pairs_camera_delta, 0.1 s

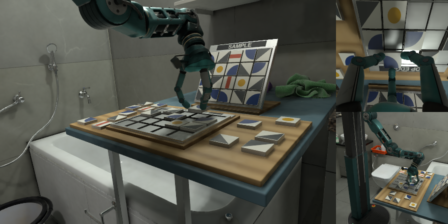R 88 -26 672, 7 97 22, -32 -19 93, 43, tips 0 -27 153, 28 16 153, -25 15 151. Base. Camera 211, -8 -97 -24

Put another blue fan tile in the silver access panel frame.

position x=+0 y=-2 z=+5 rotation rx=+0.5 ry=+0.4 rz=+0.2 grip=-15 thumb thumb_x=+0 thumb_y=+8 thumb_z=-3 index index_x=-10 index_y=-6 index_z=-4 middle middle_x=+4 middle_y=-2 middle_z=-1 | base forward=+0 left=+0 turn_left=+0.0
